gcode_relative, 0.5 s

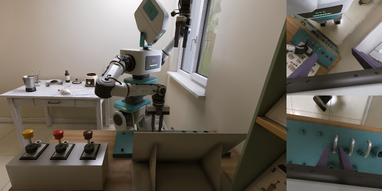R 358 -257 49, 5 -6 -100, 76 64 0, 30. L 320 40 546, 0 0 -100, 0 100 0, 128. Base. Camera 720 -933 539, -54 78 -33, 81 59 5

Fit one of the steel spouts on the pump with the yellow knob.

T1 G91 G1 X0.1 Y0.0 Z-0.4 A0.0 B0.0 C0.0 S1.1
